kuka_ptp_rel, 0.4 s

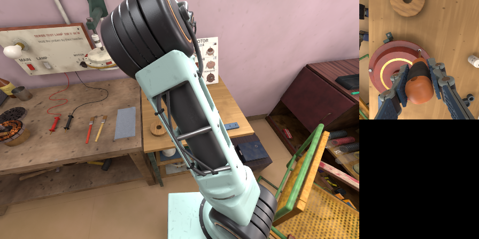R joints -51 37 -58 91 33 71 45, 533 105 219, -1 1 -100, 85 52 0, 31. Torso joints 420. Base. Camera -5 132 670, 62 -2 -78, -4 -100 0

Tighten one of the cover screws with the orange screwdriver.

PTP_REL {A1 -3.81, A2 5.17, A3 -8.92, A4 -0.52, A5 7.12, A6 4.14, A7 39.19}
GRIP(1.2)
